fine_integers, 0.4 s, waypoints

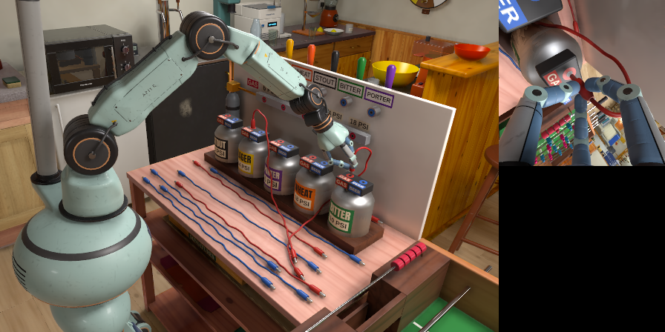R 663 -267 248, 47 -38 -80, 54 -59 60, 11, tips 0 -12 145, 15 5 145, -12 5 144. Base. Camera -305 -945 844, 57 67 -47, 78 -63 3
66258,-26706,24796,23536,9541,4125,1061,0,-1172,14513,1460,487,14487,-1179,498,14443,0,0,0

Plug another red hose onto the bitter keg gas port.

66190,-26680,23371,23533,9538,4122,0,-100,-689,14263,-540,188,13487,833,-173,13140,3,-12,0
